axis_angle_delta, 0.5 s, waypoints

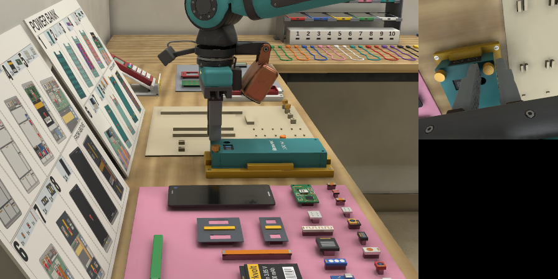R 796 -213 879, 0 0 -100, 29 -96 0, 21. Camera 605 818 1208, 18 -93 -31, -98 -19 1

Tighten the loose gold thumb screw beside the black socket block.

position: 0.0 0.0 0.0; rotation: 0.00 0.00 1.00 70.0
